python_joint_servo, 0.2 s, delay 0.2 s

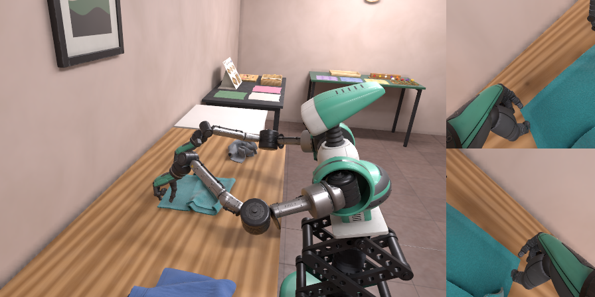R joints 92 22 -58 65 48 -74 29, 745 -117 849, -1 1 -100, 99 11 0, 17, tips 15 24 125, 15 69 126, 6 43 74, -10 41 66, -21 39 60. L joints 86 25 -51 72 42 -78 30, 732 143 841, 0 1 -100, -100 7 0, 17, tips 15 -24 124, 15 -69 126, 6 -44 74, -10 -41 66, -21 -39 60. Torso joints 121. Base. Camera 298 1209 1540, 18 -90 -39, -98 -21 3
right.servo_j([1.603, 0.384, -1.006, 1.139, 0.833, -1.295, 0.508])
right.gripper.move(0.017)
right.move_thumb(0.015, 0.024, 0.125)
right.move_index(0.015, 0.069, 0.126)
right.move_middle(0.006, 0.043, 0.074)
right.move_ring(-0.010, 0.041, 0.066)
right.move_little(-0.021, 0.039, 0.060)
left.servo_j([1.503, 0.432, -0.894, 1.251, 0.733, -1.362, 0.517])
left.gripper.move(0.017)
left.move_thumb(0.015, -0.024, 0.124)
left.move_index(0.015, -0.069, 0.126)
left.move_middle(0.006, -0.044, 0.074)
left.move_ring(-0.010, -0.041, 0.066)
left.move_little(-0.021, -0.039, 0.060)
torso.move(0.121)
base.move(0.000, 0.000, 0.000)

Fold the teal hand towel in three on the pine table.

right.servo_j([1.572, 0.363, -1.015, 1.091, 0.810, -1.235, 0.497])
left.servo_j([1.483, 0.417, -0.901, 1.200, 0.718, -1.308, 0.499])
left.move_thumb(0.015, -0.024, 0.125)
left.move_ring(-0.010, -0.041, 0.065)
